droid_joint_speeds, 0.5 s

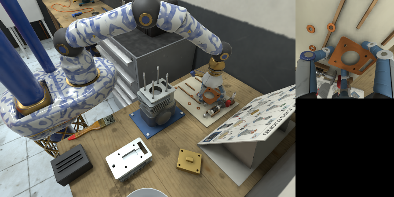R joints 44 64 10 62 -11 54 -32, 533 -372 23, 1 0 -100, 100 -1 1, 87, tips 0 -39 146, 51 26 148, -52 26 147. Torso joints 578. Base. Camera -11 -678 622, 36 58 -73, 82 -57 -4

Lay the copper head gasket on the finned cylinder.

[0.00, -0.04, 0.00, 0.01, 0.00, 0.03, 0.00, 0.49, 0.000, 0.000, 0.000, 0.000, 0.000, 0.000, 0.002, 0.002, 0.000, 0.000, 0.000, 0.000, 0.000]
